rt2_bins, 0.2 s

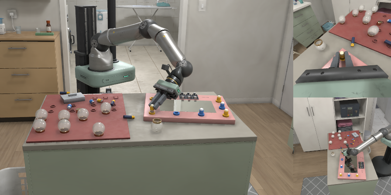R 741 -173 59, 6 -82 -57, -100 -7 0, 16. Base. Camera 1679 -988 563, -72 60 -35, 63 78 3

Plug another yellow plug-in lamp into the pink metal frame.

0 128 128 125 128 128 128 255 128 128 128
